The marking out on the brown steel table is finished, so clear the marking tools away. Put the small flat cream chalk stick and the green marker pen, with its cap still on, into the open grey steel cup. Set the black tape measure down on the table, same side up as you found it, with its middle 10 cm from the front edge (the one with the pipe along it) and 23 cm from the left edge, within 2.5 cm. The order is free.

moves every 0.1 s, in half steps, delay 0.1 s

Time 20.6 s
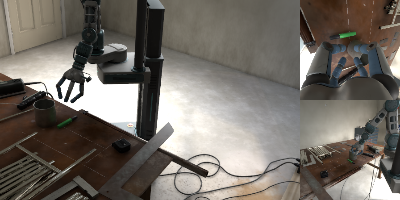C531 R406729614469586460406465496040t500470658i530500658m500530657r470500657e429614681

R524508512494496507500e503506503
R530510517490496508500t500499500i501500500m500501500r499500500e513510501
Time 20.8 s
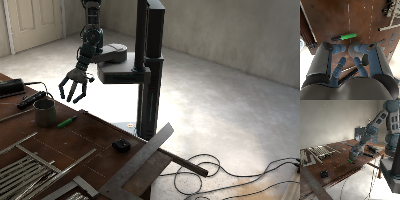C531 R409730615468584457407463496040t500470658i530500658m500530657r470500657e429615682

R544514522485494512500e532520501
R549516522484494515500i502500500m500502500r499500500e547522495
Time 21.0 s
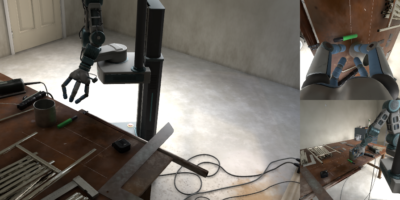C531 R412731617466581453409460497041t500470658i530500658m500530657r470500657e430616682

R541512517487494511500m500501500r499500500e548520497
R527508509492496507500e534516500
